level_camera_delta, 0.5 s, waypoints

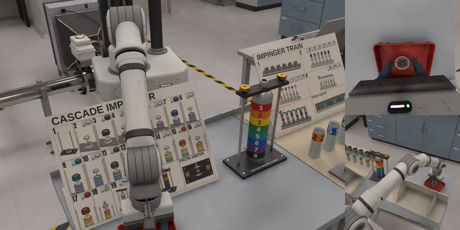R -73 661 549, 0 100 -1, -97 0 -24, 55. Base. Camera 683, -2 51 86, 100 3 0

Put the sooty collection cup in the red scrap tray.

R498401514 B500500500
